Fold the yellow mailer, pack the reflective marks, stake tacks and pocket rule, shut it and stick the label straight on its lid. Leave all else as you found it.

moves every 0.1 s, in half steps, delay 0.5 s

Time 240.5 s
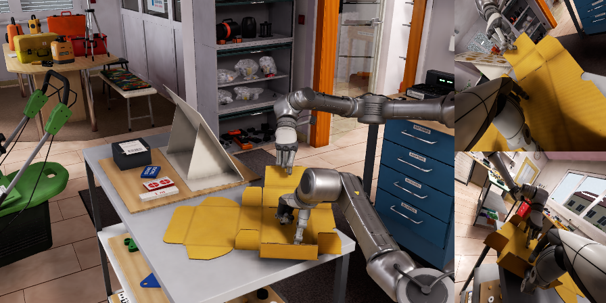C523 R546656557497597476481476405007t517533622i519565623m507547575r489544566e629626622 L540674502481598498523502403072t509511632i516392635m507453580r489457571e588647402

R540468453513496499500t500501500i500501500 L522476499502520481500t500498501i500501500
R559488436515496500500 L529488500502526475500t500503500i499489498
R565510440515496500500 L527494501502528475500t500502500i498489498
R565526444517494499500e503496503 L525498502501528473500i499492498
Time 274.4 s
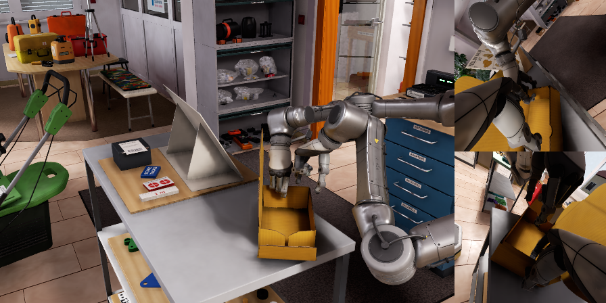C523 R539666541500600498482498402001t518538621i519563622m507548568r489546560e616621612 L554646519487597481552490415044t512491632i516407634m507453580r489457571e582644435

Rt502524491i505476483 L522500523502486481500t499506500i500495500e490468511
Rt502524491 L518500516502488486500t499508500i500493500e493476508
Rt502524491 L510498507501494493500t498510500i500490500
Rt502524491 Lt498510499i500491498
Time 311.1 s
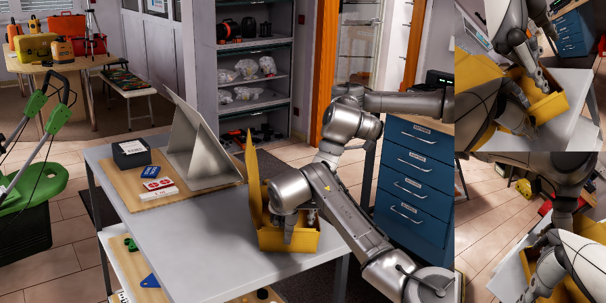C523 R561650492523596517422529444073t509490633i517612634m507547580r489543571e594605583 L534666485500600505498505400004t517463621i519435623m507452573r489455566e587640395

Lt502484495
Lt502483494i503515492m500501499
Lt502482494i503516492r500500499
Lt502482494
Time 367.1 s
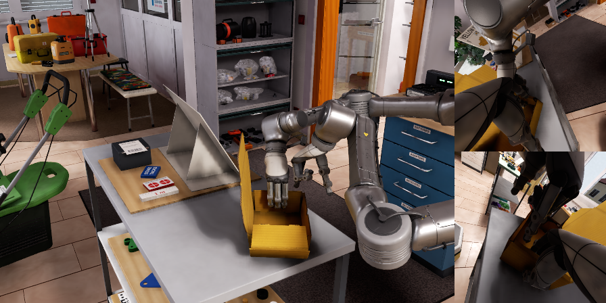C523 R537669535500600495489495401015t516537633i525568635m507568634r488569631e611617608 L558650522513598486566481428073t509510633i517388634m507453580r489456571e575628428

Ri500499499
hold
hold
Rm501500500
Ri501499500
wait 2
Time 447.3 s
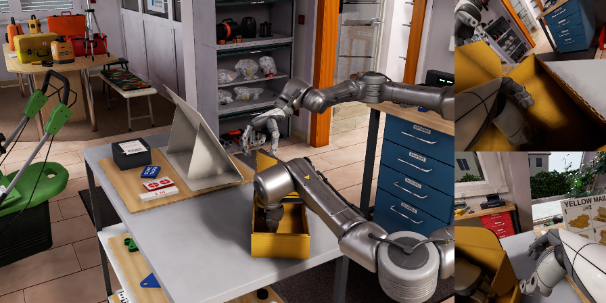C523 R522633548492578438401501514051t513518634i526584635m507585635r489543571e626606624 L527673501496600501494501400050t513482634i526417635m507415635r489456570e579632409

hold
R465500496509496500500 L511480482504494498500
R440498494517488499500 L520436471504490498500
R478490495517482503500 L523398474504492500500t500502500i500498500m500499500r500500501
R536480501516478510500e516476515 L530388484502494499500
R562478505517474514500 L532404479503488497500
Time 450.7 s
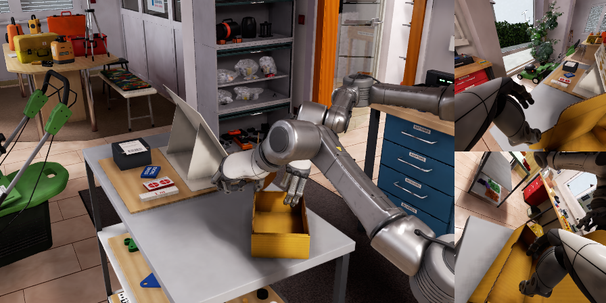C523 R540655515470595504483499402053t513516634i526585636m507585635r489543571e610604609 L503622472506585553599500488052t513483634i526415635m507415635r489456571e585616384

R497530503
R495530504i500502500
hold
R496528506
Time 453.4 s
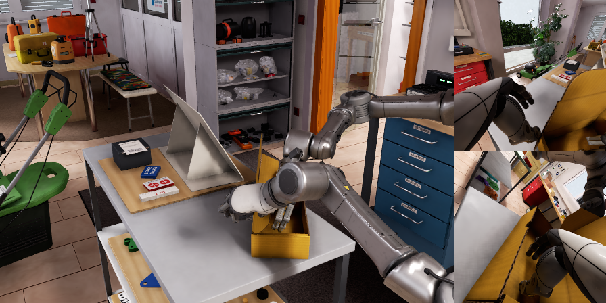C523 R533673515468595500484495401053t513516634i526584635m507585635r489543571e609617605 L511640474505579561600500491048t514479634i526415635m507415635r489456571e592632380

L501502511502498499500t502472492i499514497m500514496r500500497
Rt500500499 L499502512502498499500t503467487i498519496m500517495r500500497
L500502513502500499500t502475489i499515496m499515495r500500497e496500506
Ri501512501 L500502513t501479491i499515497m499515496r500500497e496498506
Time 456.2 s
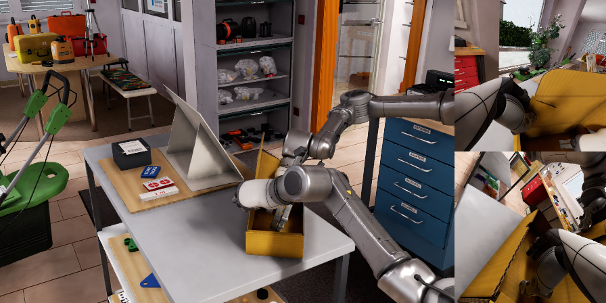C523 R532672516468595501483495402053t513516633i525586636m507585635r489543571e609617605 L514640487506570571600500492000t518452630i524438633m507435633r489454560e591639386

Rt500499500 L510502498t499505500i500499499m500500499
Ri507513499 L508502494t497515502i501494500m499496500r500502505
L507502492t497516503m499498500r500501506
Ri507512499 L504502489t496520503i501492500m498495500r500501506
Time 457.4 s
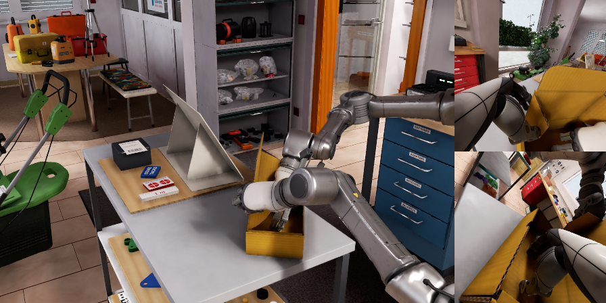C523 R532673516468595501482495402054t513517634i526588635m507585635r489543571e609617605 L516640484507570571600500491045t513481634i526419635m506419635r489456569e593639383

L482456451483500501500i500502500
Ri506508501 L491474471m500501500
Rt500501500 Lm500501500
Ri506508501
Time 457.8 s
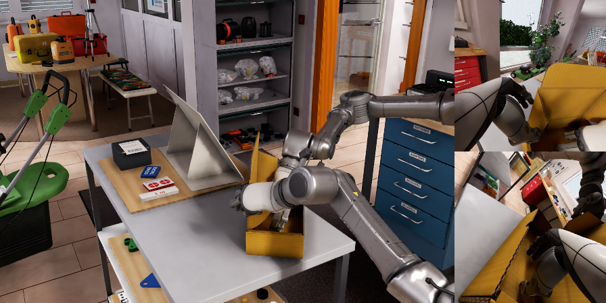C523 R532673516468595501482495402055t513515634i526587635m507585635r489543571e609617605 L516640481507572569600500491052t513482634i526414635m506414635r489456571e593637381

hold
R509512500509504496500i506507501
R512480503509510496500t500501500
R521452502507512497500i505505501
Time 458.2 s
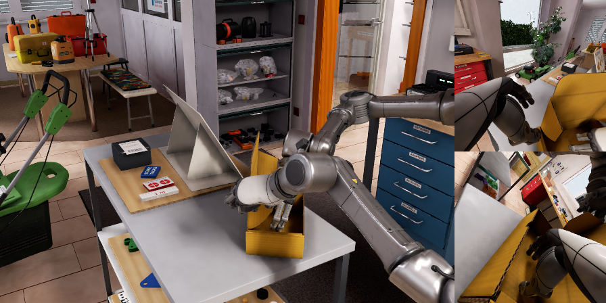C523 R532673516468595501482495402055t513515634i526587635m507585635r489543571e609617605 L513633472506578562600500491052t513483634i526415635m507415635r489456571e592629378

R530428497i499498500
R540424495i495494499
R540428495i495493499e506456513
R541440508499508498500t500504500i497504500m500499500e514460520 L521490503495504502500t500501500i500499500
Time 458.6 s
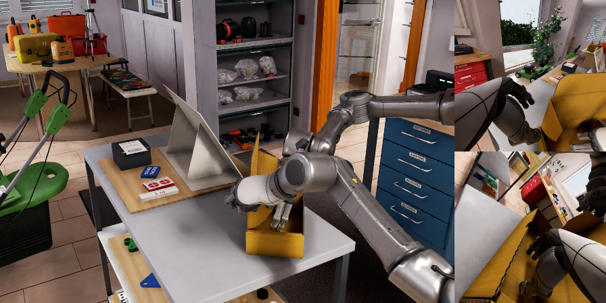C523 R533672516469595503480496402056t513515634i528590636m507585635r489543571e609617605 L512634472506578562600500491051t513483634i526416635m507415635r489456571e592629378

R549458530494522496500t500499500i499499500m500501500e533480538 L555474506487510506500
R551472545491534495500t500497500i499500500m500503500 L584460510480516509500m500499500
R544478544491536495500m500503500 L594458514475522512500
R533480540491536495500t499497500i500500499m500503500 L592474524473526512500t500501500i500499500m500498500
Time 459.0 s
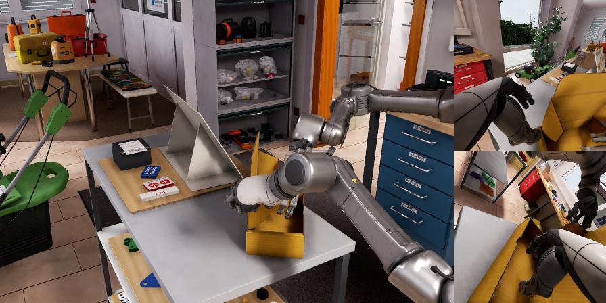C523 R539658516470595506476499403055t513516634i528589636m507585635r489543571e610611608 L513633472506578562600500491051t513483634i526416635m507415635r489456571e592629378

R528482538493536494500i500501500 L585496538470526511500m500499500e487466506
R525482539493536494500t500498500i500502500m500502500 L572518553470524511500t500502500i500498500m500499500e474476529
R523478540493536494500 L557536566470526511500i500499500e465494549
R522478543491536495500t500497500i500502500m500502500 L536548574472526511500i500499500m500499500
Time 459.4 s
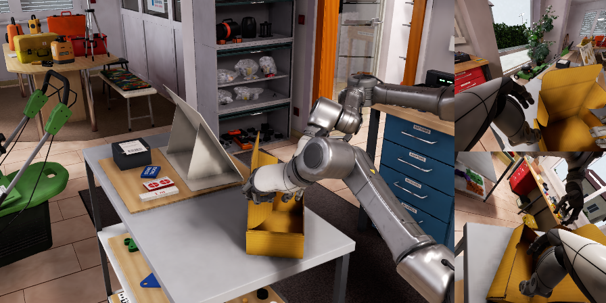C523 R548650522473596507459495409056t513515634i526588636m507587635r489543571e616605616 L525628473506585553598504483052t513484634i526415635m507415635r489456571e593625375

R519476542491536495500 L511554578472524511500t500501500i500499500m500499500
R515474542493536494500t500497500i500502500m500503500 L491556577473524512500t500501500m500498500
R510474542493536494500m500502500 L473554572473524512500i500499500
R508474542494536496500t500498500i500502500m500502500 L462560561476520511500t500501500
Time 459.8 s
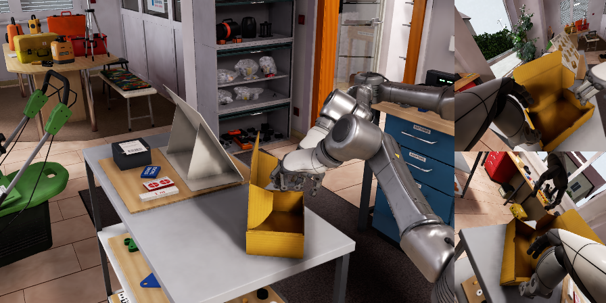C523 R554646530479597508436492424060t512513634i525590636m507589635r489543571e624605622 L541629481505594533593507464055t513485634i526413635m507414635r489456571e590618376

R508474542494536496500 L459572550486512508500
R510474542491536495500t500498500i500503500m500502500 L468586530495506504500
R510474542491536495500i500502500 L485602511
R511476543493536494500t500497500i500502500m500503500 L497598499
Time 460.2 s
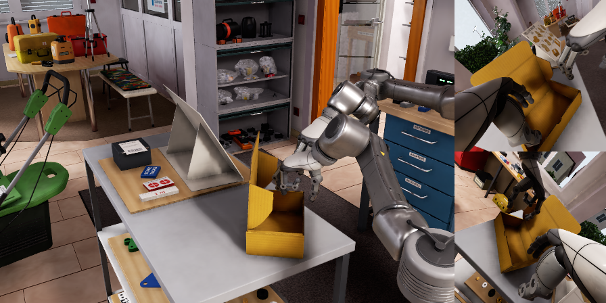C523 R558641540484599506418490444065t512510634i526592636m507592635r489543571e630604627 L542641497501599511584505446057t513486634i526413635m507412635r489456571e582619391

R508476542494536496500 L502578495
R510470546494532496500i500502500m500502500 L503556497e513532499
R514464551496526495500 L501544497
R515466542497518497500 L501530497
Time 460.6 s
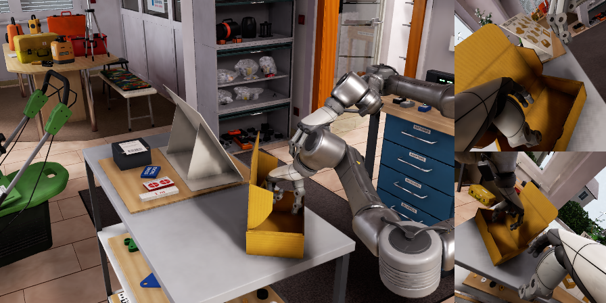C523 R559636549489599503405490469069t512508634i526594636m507594635r489543571e636600630 L534657506498600501579502439058t513486634i526412635m507411635r489456571e578624404

R508482518
R499496503
hold
Lt500500501
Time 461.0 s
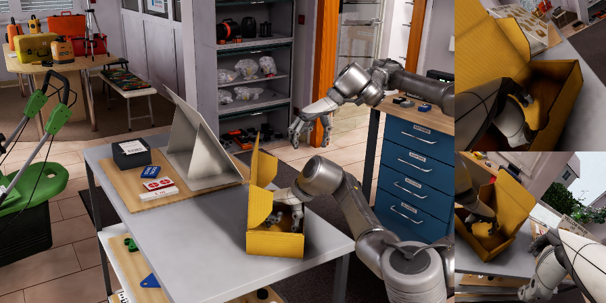C523 R561630559493600500400493494074t511506634i526596636m507596635r489543571e641596633 L534673506498600502579503439059t512487634i526412635m507412635r489456571e581634404

hold
Lt500499501
R501496497 Lt500499501
hold
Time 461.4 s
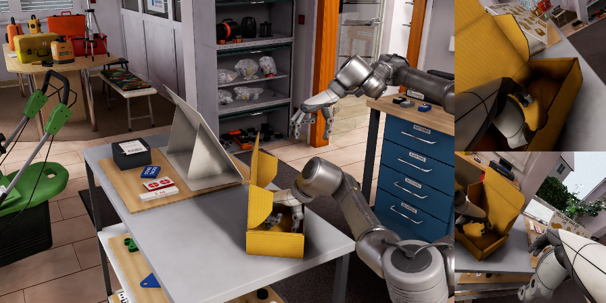C523 R563627563493600499400493499074t511506634i526597636m507596635r489543571e645593634 L534673506498600501579502439059t512487633i526412635m507412635r489456571e581634405

hold
hold
L477522478
L452522458503498503500t500499501
L435522444502496505500
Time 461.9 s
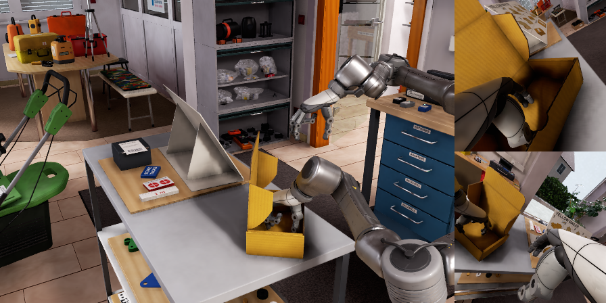C523 R563626563493600500400493499074t511506634i526597636m507596635r489543571e645593634 L534673506499600501579501439059t512487634i526412635m507412635r489456571e581634405

L434522442
L431522441504498505500t500496500i500501500m499501500
L431522441503498503500t500492500i499504500m499503500r500500498
L434522442502498504500r500500497
L434522442502496504500t500496500i500501500m499500500r500500497
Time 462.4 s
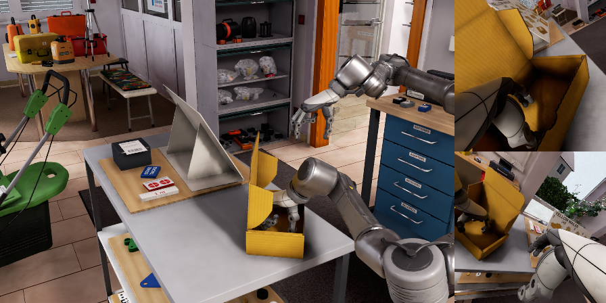C523 R563626564493600499400493499074t511506634i526597636m507596635r489543571e645592634 L530673503499600501579501439060t512489634i526412635m507412635r489456571e581633404

L434522442t500499500m499498500r500500497
L434522442t499503500i500498500m499497500r500499497
L434522442503498503500r500499498e499492494
L434522442t499505501r500499500e499494498
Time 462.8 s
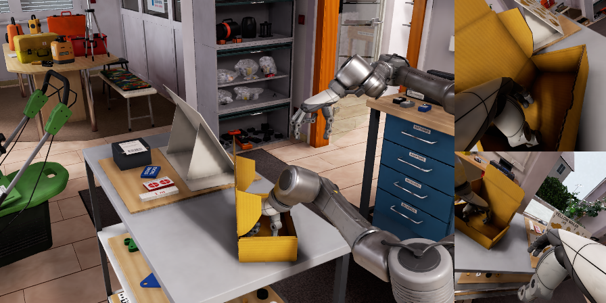C523 R563626563493600500400493499074t511506634i526597636m507596635r489543571e645593634 L517673494499600501580501440055t513485634i526413635m508415635r489456571e581630400

L436520441503498501500t499506501i500499500r500500502
L440520446m500498500r500501502
L461520463503498501500r500501502
L484520479
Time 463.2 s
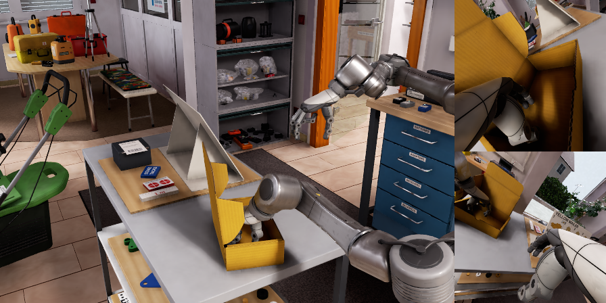C523 R563626563493600500400493499074t511506634i526597636m507596635r489543571e645593634 L504673484498600500581502441048t514479633i526414635m507415635r489456567e581628399

Li500499500r500500501
Lr500500501
L501518493
L500506500r500500501
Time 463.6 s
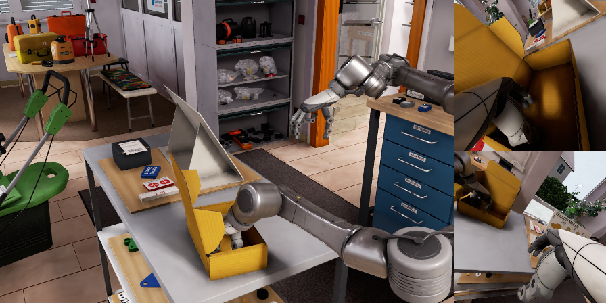C523 R563626563493600500400493499074t511506634i526597636m507596635r489543571e645593634 L491673474498600501582502442049t514480633i525413635m507414635r489456568e579624401

L502492510502496499500
L513482534503482501500r500500501
L524472553501470502500t500500501i500502500m499502500r500500502
L529464548501464502500t500498500i500501500m500501500
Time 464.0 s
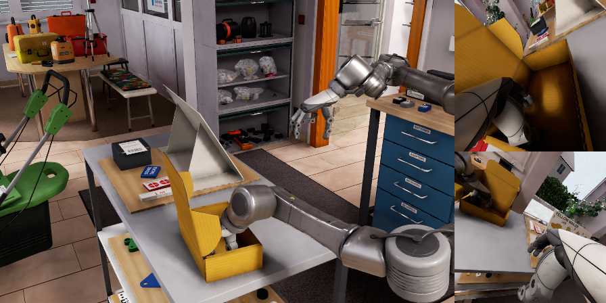C523 R563626563493600500400493499074t511506634i526597636m507596635r489543571e645593634 L489673473497600500582502443051t514480633i525412635m508413635r489457569e579624401

L525458530501464502500t501490499i500505500m500505499r500499500
L521456512502462499500t500499500i500501500m500501500r500500501
L519454507502462499500t500498500i500504500m500504500e491482519
L519454507500464500500t500498500m500501500r500500501
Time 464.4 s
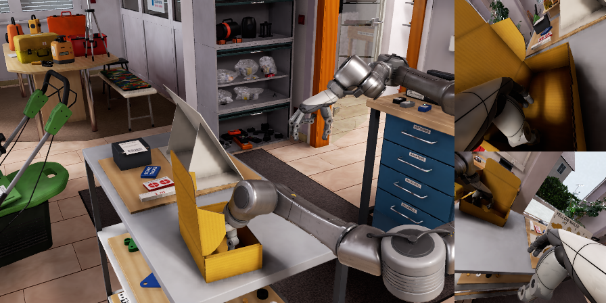C523 R562627563494600500400494499074t511506634i526597636m507596635r489543571e645593634 L490671477498600501587502450056t513484634i525412635m507413635r489457570e579624402

L520454506500464500500t501488498i500506499m500505499r500500497
L527464505500464500500t500499500i500502500m500502500r500500499
L531472506500464500500t500499500i500502500
L537486505500464500500t500492499i500506500m500505500r500500499
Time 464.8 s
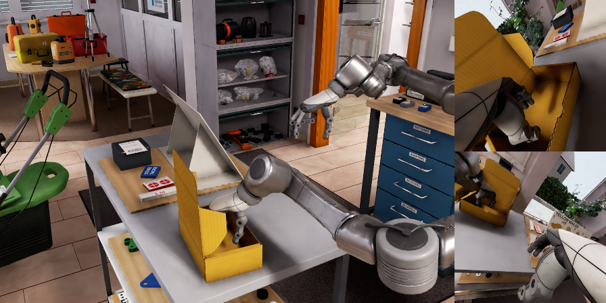C523 R563626563494600500400493499074t511506634i526597636m507596635r489543571e645592634 L495663483497600501597503476047t514479634i525416635m507416635r489456571e577623406

L542494505499462498500t500500501i500502500m500502500r500500501
L545498506499462498500t500499500m500501500
L542498505497466499500t499506501i500499500m500500501
L528500503497478499500
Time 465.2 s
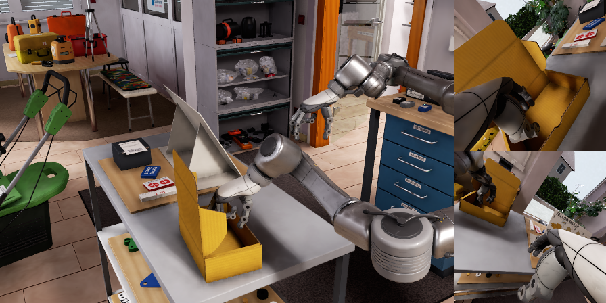C523 R563627563494600500400494499074t511506634i526597636m507596635r489543571e645592634 L500654485496600500600504503038t515474633i525420635m507420635r489457570e576620410

Le498496510
hold
hold
hold
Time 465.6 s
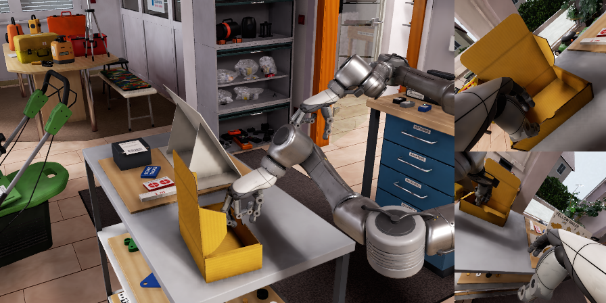C523 R563627563494600500400494499074t511506634i526597636m507596635r489543571e645592634 L508653486496600500595504530035t515473634i525422635m507422635r489457571e575622415

hold
L505498498
L507498497
hold
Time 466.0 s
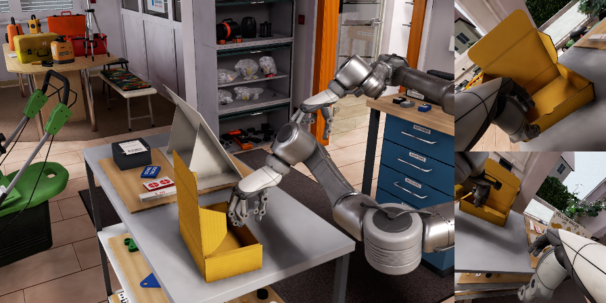C523 R563627563494600500400494499074t511506634i526597636m507596635r489543571e645592634 L510653487496600499593504536037t514476634i525422635m507423636r489457571e575622417

hold
hold
L502514499t500497500i500502500m500503500
L501526497t500496499i500501500m500502499
L501532497t501487497i500505499m500506498r500500498
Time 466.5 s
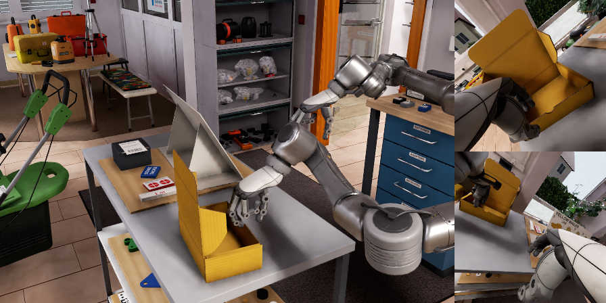C523 R563627563494600500400494499074t511506634i526597636m507596635r489543571e645592634 L511653486496600498593504536037t514476634i525422635m507423636r489457571e575622417

L499532498t500498500i500501500m500503500r500500501
L499532498t500499501i500503501m500504501r500500501
L501528497t500501502i500502501m500503501
L501516497i500504500
L501504497t500496499m500503499r500500499
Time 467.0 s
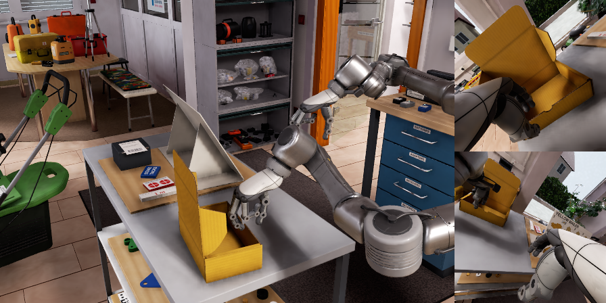C523 R563627563494600500400494499074t511506634i526597636m507596635r489543571e645592634 L511656487497600498593504536033t515474634i525424635m507425635r489457571e575623417

Lt501489497i500506498m500505498r500500497
Lt500498500i500501500m500502500r500500499
Lt500500501i500503501m500501501r500500501
Lt499499500i500501500m500501500r500500501
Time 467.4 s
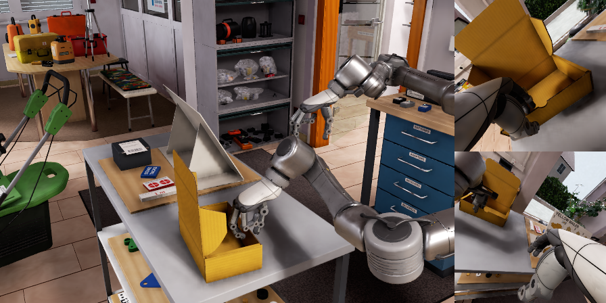C523 R563627563494600500400494499074t511506634i526597636m507596635r489543571e645592634 L510663487497600498593504536026t515470634i525427636m507429636r489457572e576627417

Lt500501500i501500500m500500501r500500501
Lt500499500i500502500m500502500
Li500500501m499500500
Lt501491498i499505499m500505498r500500498
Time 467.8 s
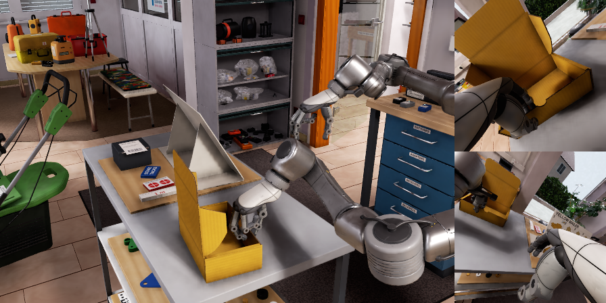C523 R563627563494600500400494499074t511506634i526597636m507596635r489543571e645592634 L510663487497600498593504536013t517462633i525432634m507434634r489457570e576628417

Lt500499500i500502500m500501500r500500501
Lt500496499i500503499m500502499r501500500
Lt500490497i499506498m500505498r500500498
Lt500501501i500502500m500501501r500500501
Lt499503501i500499501m500499501r500500501
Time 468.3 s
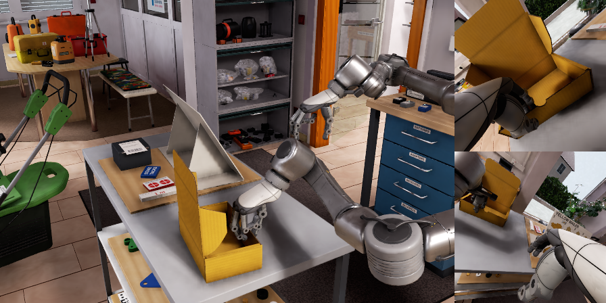C523 R563627563494600500400494499074t511506634i526597636m507596635r489543571e645592634 L510663487497600498593504536014t516464634i526433636m507434635r489457571e576628417

Lt500496498i500501499m500502499r500500499
Lt502481493i499510497m499509496r500500497
Lt502477491i498512496m499511495r500500497
Lt499505502i500496501m500498501r500500502
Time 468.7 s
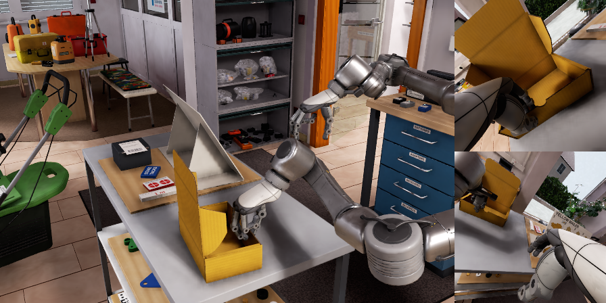C523 R563627563494600500400494499074t511506634i526597636m507596635r489543571e645592634 L510663487496600498593504536005t517458633i525437634m507438634r490457571e576628417

Lt499496498i499500499m500502499r500500501
Lt501487495i499505498m500506497r500499498
Lt501482492i499508497m500509496r500500497
Lt501481492i499509497m500510496r500500497
